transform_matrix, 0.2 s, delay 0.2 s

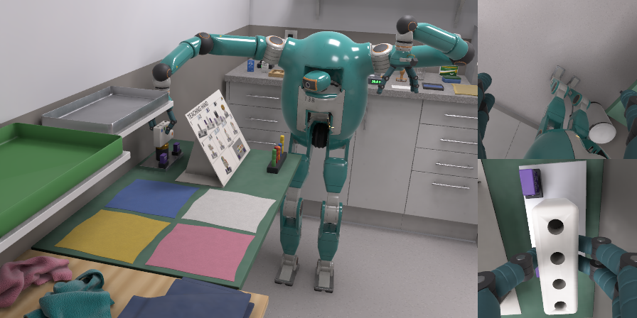R 484 -591 138, 1 -1 -100, -3 -100 1, 25, tips 0 -21 144, 12 22 145, -12 21 146. L 339 298 352, 0 0 -100, 50 -87 0, 126, tips 0 75 145, 12 -74 147, -12 -74 147. Base. Camera 2300 161 776, -91 -22 -36, -24 97 3
right matrix: 0.999 -0.033 0.012 0.484 -0.032 -0.999 -0.011 -0.591 0.012 0.011 -1.000 0.138; gripper: 0.025; thumb: 0.000 -0.021 0.144; index: 0.012 0.022 0.145; middle: -0.012 0.021 0.146
left matrix: 0.866 0.500 -0.003 0.339 0.500 -0.866 0.002 0.298 -0.002 -0.003 -1.000 0.352; gripper: 0.126; thumb: 0.000 0.075 0.145; index: 0.012 -0.074 0.147; middle: -0.012 -0.074 0.147
base: 0.000 0.000 0.000

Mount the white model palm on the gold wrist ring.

right matrix: 1.000 -0.030 0.003 0.483 -0.030 -1.000 -0.008 -0.591 0.003 0.008 -1.000 0.130; gripper: 0.011; thumb: 0.000 0.006 0.132; index: 0.012 -0.001 0.137; middle: -0.012 -0.003 0.136
left matrix: 0.866 0.500 -0.002 0.340 0.500 -0.866 0.004 0.296 0.000 -0.004 -1.000 0.353
